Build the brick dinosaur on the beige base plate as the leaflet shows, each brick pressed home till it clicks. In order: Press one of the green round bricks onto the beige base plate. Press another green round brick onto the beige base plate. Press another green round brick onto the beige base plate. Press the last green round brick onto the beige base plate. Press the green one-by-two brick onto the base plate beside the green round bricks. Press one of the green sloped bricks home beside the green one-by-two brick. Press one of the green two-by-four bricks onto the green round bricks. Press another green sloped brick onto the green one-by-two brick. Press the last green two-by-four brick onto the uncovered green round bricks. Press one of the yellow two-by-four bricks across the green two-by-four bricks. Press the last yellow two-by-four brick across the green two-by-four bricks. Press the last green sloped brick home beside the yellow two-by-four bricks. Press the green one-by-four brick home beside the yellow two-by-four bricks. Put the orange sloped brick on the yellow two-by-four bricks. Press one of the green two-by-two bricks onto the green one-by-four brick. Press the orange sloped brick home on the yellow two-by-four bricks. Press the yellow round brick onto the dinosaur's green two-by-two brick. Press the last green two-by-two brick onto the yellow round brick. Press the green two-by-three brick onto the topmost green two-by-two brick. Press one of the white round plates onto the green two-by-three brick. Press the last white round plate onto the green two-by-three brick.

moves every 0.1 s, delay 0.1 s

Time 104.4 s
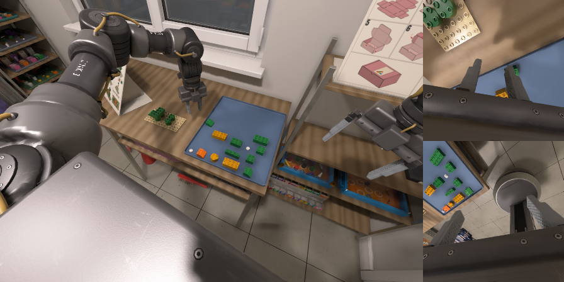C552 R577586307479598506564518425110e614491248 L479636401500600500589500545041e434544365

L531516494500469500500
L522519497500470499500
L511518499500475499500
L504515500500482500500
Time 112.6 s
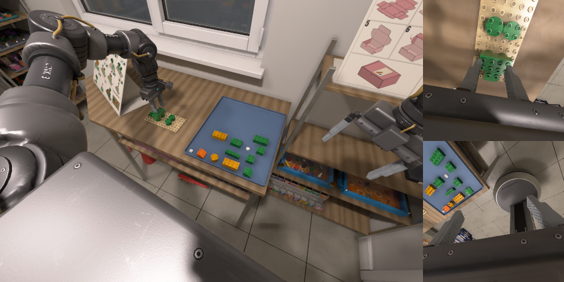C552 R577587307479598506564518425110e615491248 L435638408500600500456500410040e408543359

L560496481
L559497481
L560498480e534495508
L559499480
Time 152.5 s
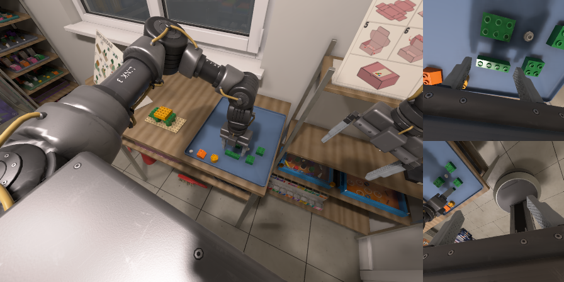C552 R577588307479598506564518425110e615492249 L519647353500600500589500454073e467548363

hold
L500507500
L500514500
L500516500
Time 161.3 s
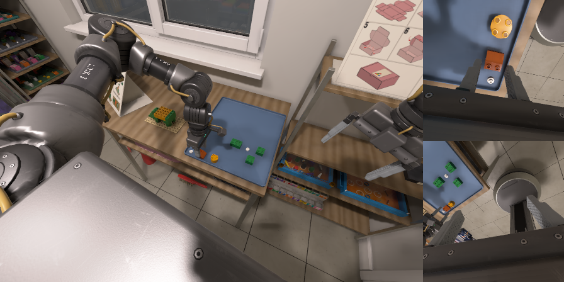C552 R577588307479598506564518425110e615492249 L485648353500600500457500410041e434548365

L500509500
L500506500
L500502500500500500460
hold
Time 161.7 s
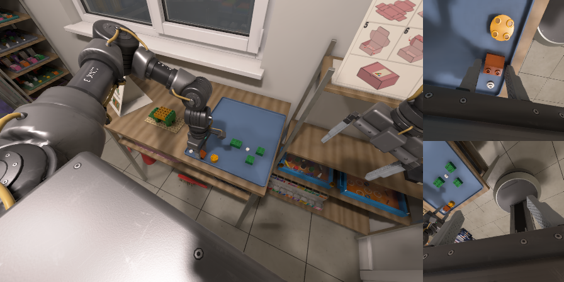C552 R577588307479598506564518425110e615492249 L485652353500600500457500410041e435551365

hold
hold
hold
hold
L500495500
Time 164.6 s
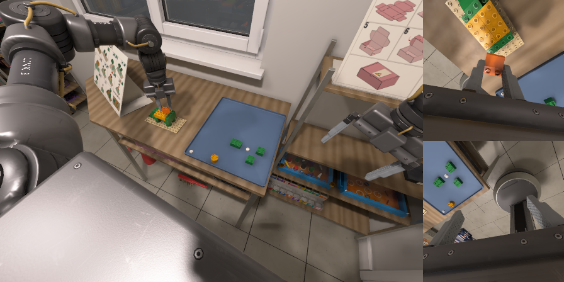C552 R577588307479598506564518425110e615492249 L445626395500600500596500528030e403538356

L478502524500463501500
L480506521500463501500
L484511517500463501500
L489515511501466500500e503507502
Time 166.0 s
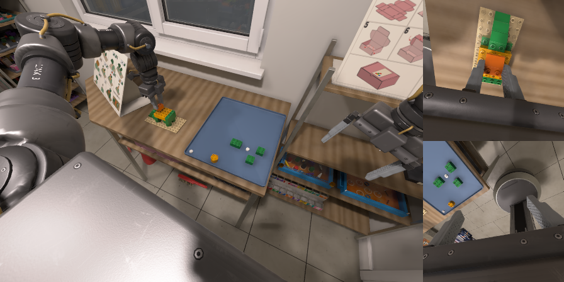C552 R577588307479598506564518425110e615492249 L434633406500600500543500590030e404544357

L500507500
L500505500
L500504500
L500504500
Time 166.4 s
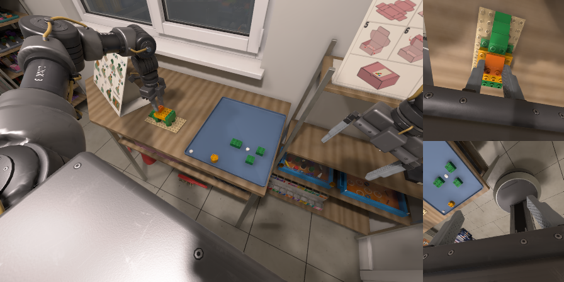C552 R577588307479598506564518425110e615492249 L434635406500600500543500590030e405545358

L500506500
L500508500
L500510500
L500511500
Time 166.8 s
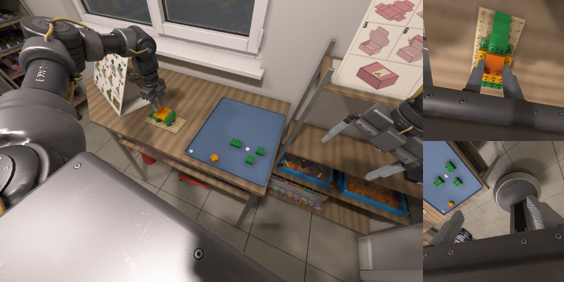C552 R577588307479598507564519425110e615492249 L434636407500600500543500590030e405546358

hold
hold
L500513500
L500515500
hold
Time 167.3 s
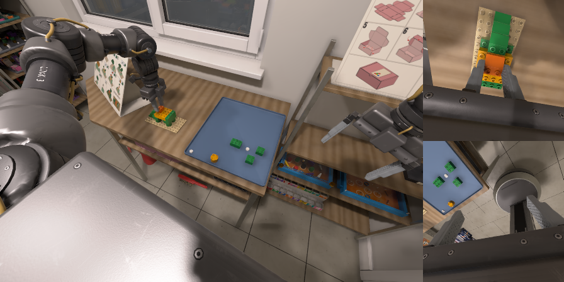C552 R577588307479598507564519425110e615492250 L434636407500600500543500590030e405546359

hold
hold
L500517500
L500519500
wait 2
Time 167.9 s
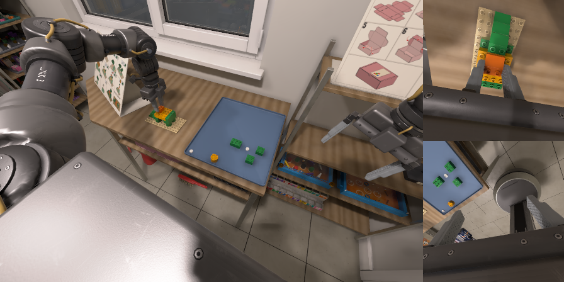C552 R577588308479598507564519425110e615492250 L434636408500600501543499590030e405546359

hold
L500521500
L500522500
L500522500
hold
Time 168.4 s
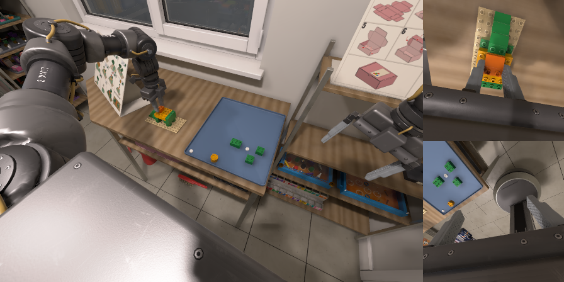C552 R577588308479598507564519425110e615492251 L434636408500600501543499590030e405546360

hold
L500511500
L500502500498501500510
L500500500498501500507
hold
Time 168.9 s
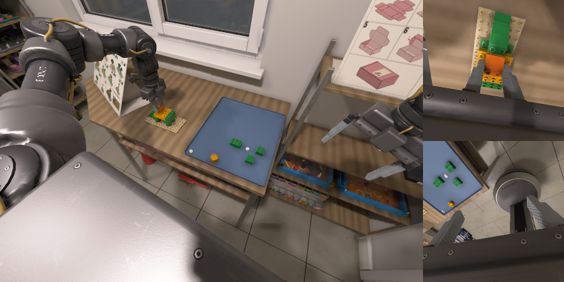C552 R577588307479598506564518425110e615492249 L434636406500600500543500590030e405546358

L500499498
hold
L500498500
L500498501
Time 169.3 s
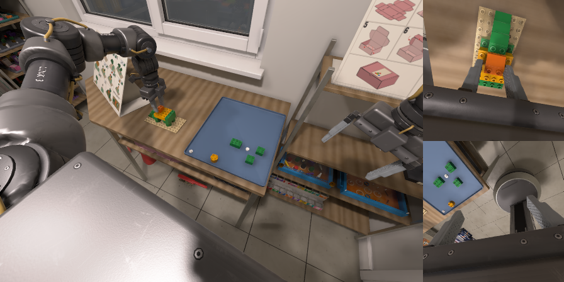C552 R577587307479598507564519425110e615492249 L434636406500600500544500590037e405546358

L500497501
L500496499
L500497499
hold
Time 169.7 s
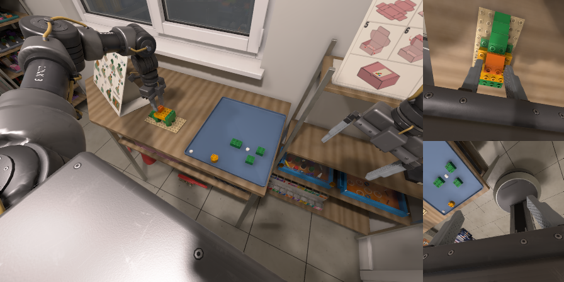C552 R577588307479598506564518425110e615492248 L434635406500600500544500590037e405545358

hold
L500501500500500500463
hold
hold
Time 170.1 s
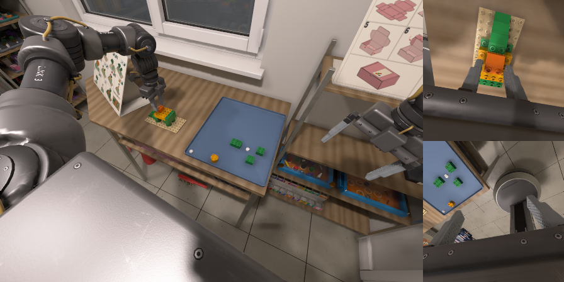C552 R577588307479598506564518425110e615492248 L434635406500600500544500590032e405545357

hold
L500502500
L500507501
L500511500
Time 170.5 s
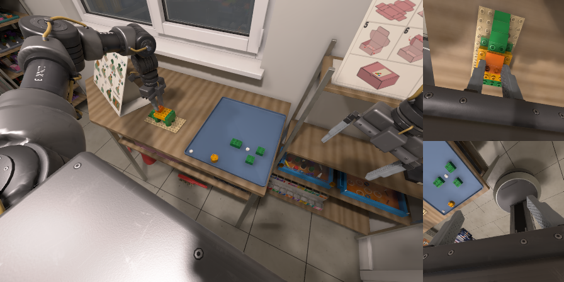C552 R577588307479598506564518425110e615492249 L434635406500600500544500590027e405545358

L500515500
L499518500
L499519499
hold
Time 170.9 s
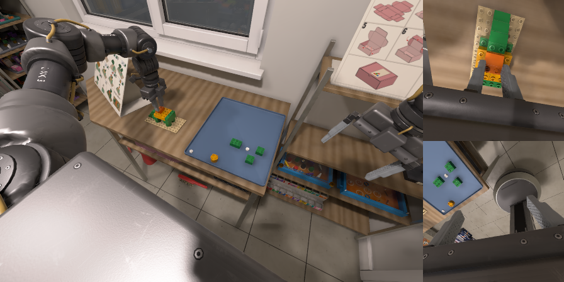C552 R577588308479598507564519425110e614492250 L434636408500600501543499590027e405546360

hold
hold
hold
L499509499
L499501499500500500510
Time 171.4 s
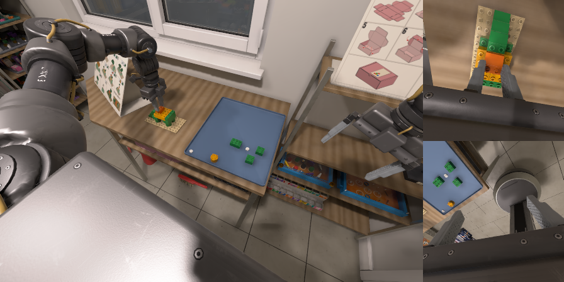C552 R577588308479598507564519425110e614492250 L434636408500600500543500590027e405546359

L499499499500500500507
hold
L499499499500500500500
L500498499
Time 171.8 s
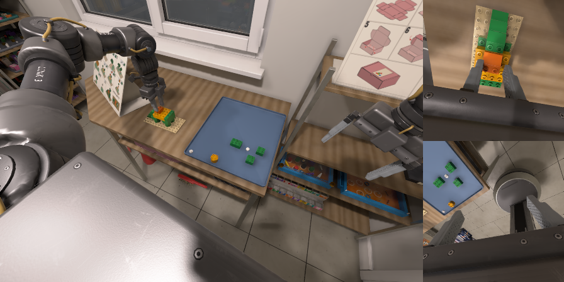C552 R577587307479598506564518425110e615492248 L434635406500600500543500590034e404546357

L500495500
L500492500
hold
hold
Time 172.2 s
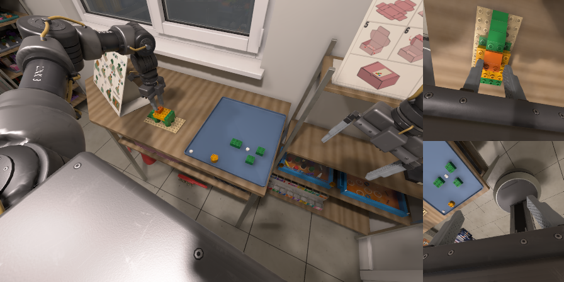C552 R577588307479598506564518425110e615492248 L434633406500600500543500590034e404545357

hold
L500500500500500500475
L500500500
hold
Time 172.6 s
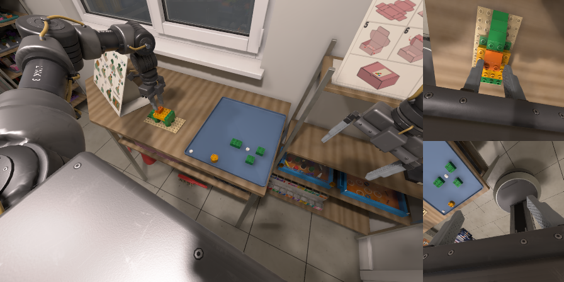C552 R577588307479598506564518425110e615492249 L434633406500600500543500590026e404545357

hold
hold
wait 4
L500501499
L500503499
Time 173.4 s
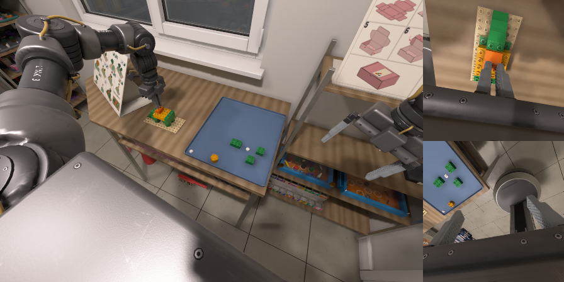C552 R577588307479598506564518425110e615492249 L434633406500600500543500590009e404545357

L499507499
L499510499
L500512499
L499514499
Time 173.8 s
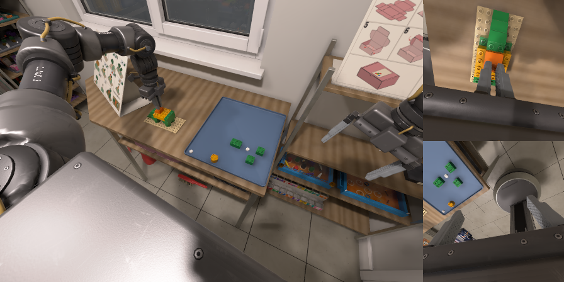C552 R577588307479598506564518425110e615492249 L434634406500600500543500590009e404546357

L499515499
hold
hold
L499517499
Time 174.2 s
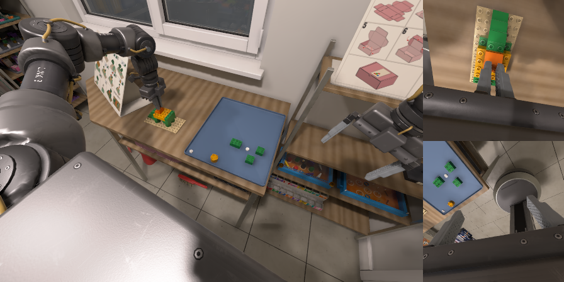C552 R577588308479598507564519425110e615492250 L434635407500600501543499590009e404546359

L499518499
L499513499
L499508499
L499503499
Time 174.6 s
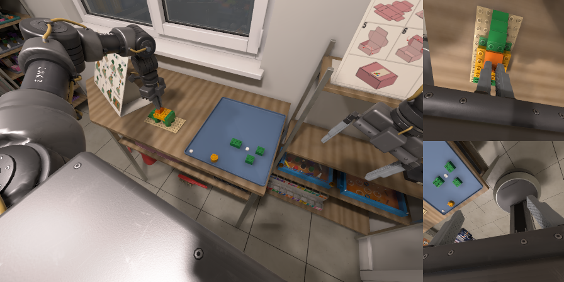C552 R577588308479598507564519425110e615492250 L434634407500600501543499590009e404546359

L499498499e498495499
L499488499e499491499
L502479498e498486498
L517477490e502482499
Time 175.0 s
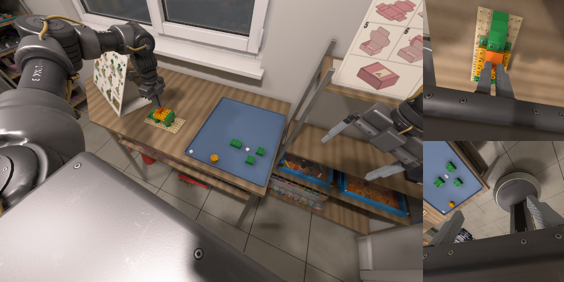C552 R577588307479598506564518425110e615492248 L434632406500600500543500590009e404545357

L532482480e506485501
L546489473e513487504
L552495470500500500533e519487506
L554498469e524491508
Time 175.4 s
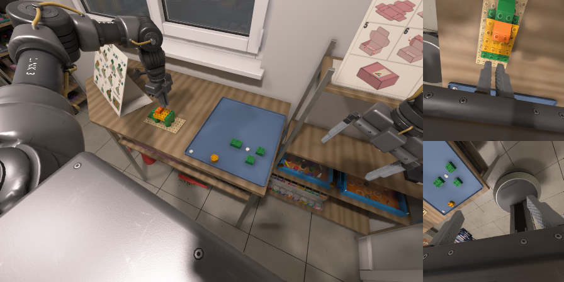C552 R577588307479598506564518425110e615492249 L447626398500600500543500590009e405539357

L554500468e528494509
L555501467
L555502467
L554503468
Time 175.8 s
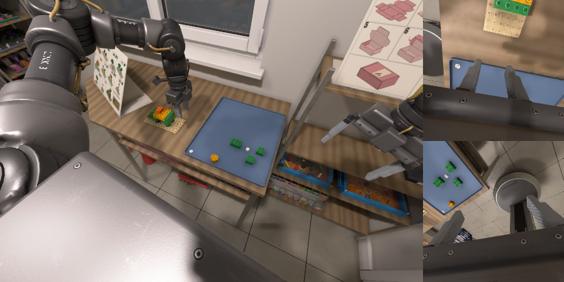C552 R577588307479598506564518425110e615492249 L468626386500600501543500590042e416535361

L554505468
L554505468e546501507
L554506468e550500505
L554507468
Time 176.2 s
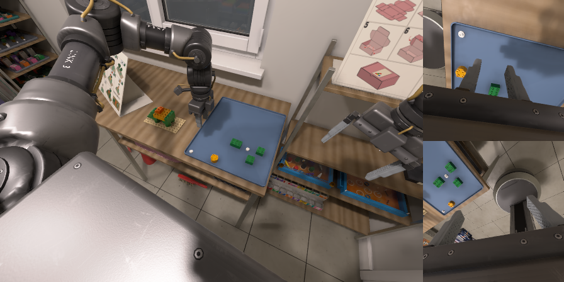C552 R577588307479598506564518425110e615492249 L490627373500600500543500590042e432536364

L554508469
L554509469
L553511469
L553513469e554511492
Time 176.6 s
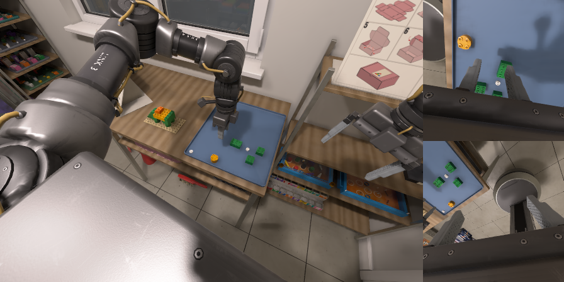C552 R577588307479598506564518425110e615492249 L511631361500600500543500590042e452538364

L550515470e552510489
L546517473
L539519477500499500500
L529522483
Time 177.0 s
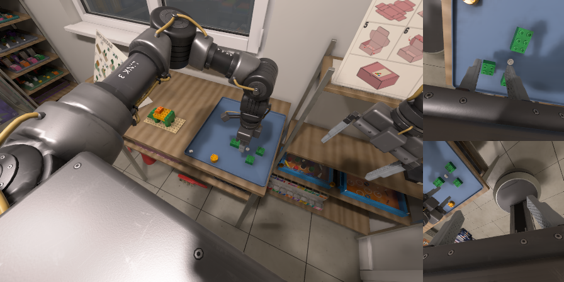C552 R577588307479598506564518425110e614492249 L529637350499600500543500590042e473543361

L519523488
L509522494
L503517498
L500509501
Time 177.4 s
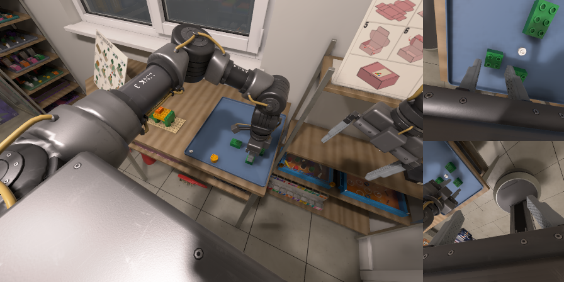C552 R577588307479598506564518425110e615492249 L537645346500600500542500591042e483550357

L499504500
L500500500
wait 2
L500507500
L500514500
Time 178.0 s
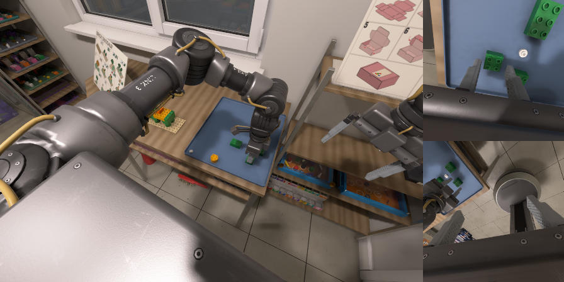C552 R577588307479598506564518425110e615492249 L537647346500600500542500591042e483552357

L500516500
L500512500
L500508500
hold
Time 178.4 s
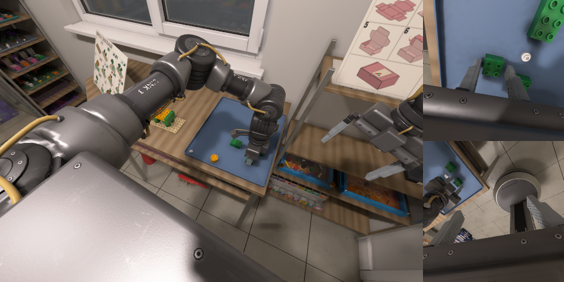C552 R577588307479598506564518425110e615492249 L537652346500600500543500591042e484555356

hold
hold
L500500500500500500460
L500500500500500500460
L499500500500500500460
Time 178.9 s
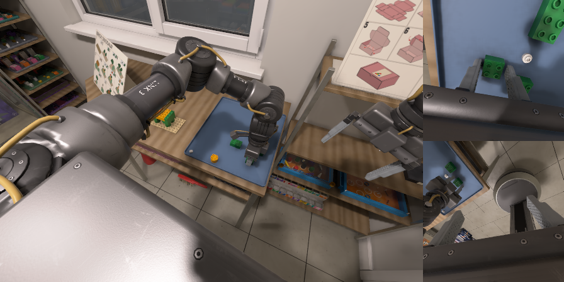C552 R577588307479598506564518425110e615492249 L537653346500600500543500591042e484556356

L499500499500500500464
hold
hold
L500495500
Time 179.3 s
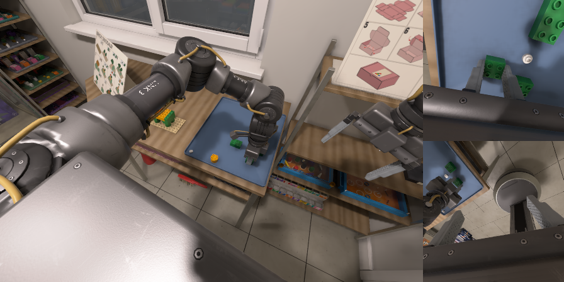C552 R577588307479598506564518425110e615492249 L537653346500600500542500591030e484556356

L500486500
Re500500500 L497474502e493479504
L490465506e486472507
L478462513e475470510
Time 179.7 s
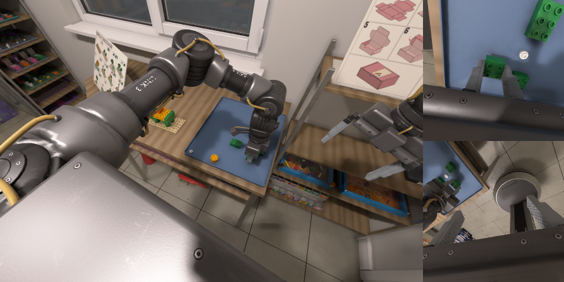C552 R577588307479598506564518425110e615492249 L536647346500600500543500590030e483553357

L465466521e460473514
L456473526e451478515
L451480529e448484513
L451483529e448485510
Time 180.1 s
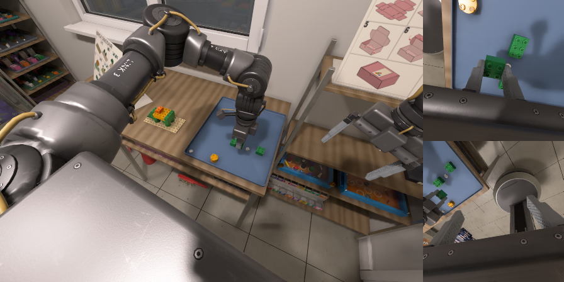C552 R577588307479598506564518425110e615492249 L522634354500600500543500591030e469542362

L450486530
L450488530
L449489530
L449491530
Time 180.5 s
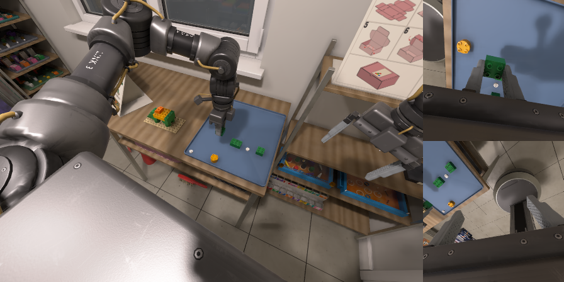C552 R577588307479598506564519425110e615492249 L502629366500600500543500591030e449537365

L449492531500499500500e452495497
L449494531e456496495
L449495530e457496493
L449496530e461498492
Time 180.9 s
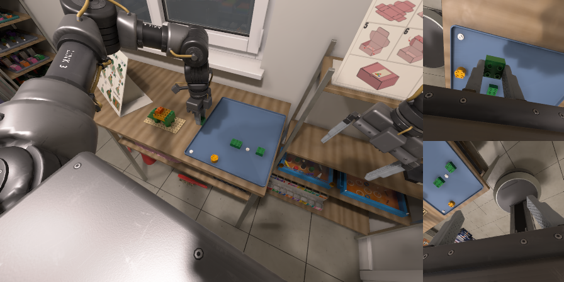C552 R577588307479598506564519425110e615492249 L482626378500600500542500591030e430536364

L449496530e464499491
L449497531e468500491
L450499530
L453501528
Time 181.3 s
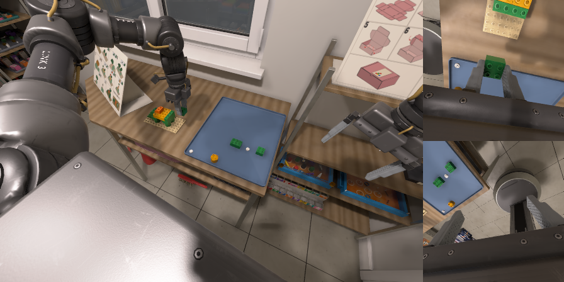C552 R577588307479598506564518425110e615492249 L462625390500600500542500591030e415535360

L457503525
L465506521
L475510516
L485514509
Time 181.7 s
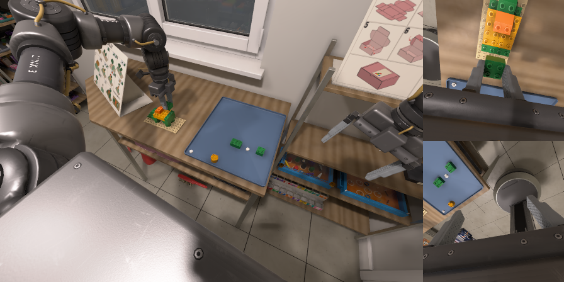C552 R577588307479598506564518425110e615492249 L447626399500600500542500591030e407537358

L493514504
L498511501
L501505500
hold
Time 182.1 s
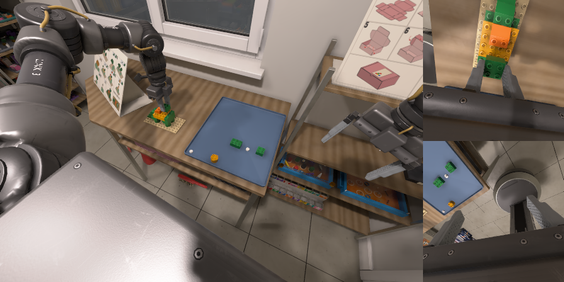C552 R577588307479598506564518425110e615492249 L444631401500600500542500591030e407540358

L500500499
hold
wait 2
L501504500
L501508499
